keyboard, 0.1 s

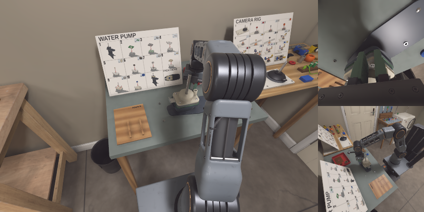R 161 493 561, -2 100 -3, 96 1 -27, 15. Base. Head -14 49. Camera 590, 0 75 66, 100 0 0

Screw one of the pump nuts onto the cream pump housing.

> x15
